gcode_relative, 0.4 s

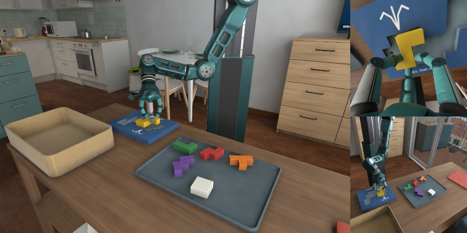R 254 -381 55, 1 2 -100, -98 -21 -2, 27, tips 0 -21 153, 19 11 154, -19 11 154. Base. Camera 1151 -173 475, -90 -10 -42, -10 99 -2

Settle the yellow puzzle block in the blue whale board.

G91 G1 X-0.1 Y-0.1 Z-8.2 A0.0 B0.0 C0.0 S12.5
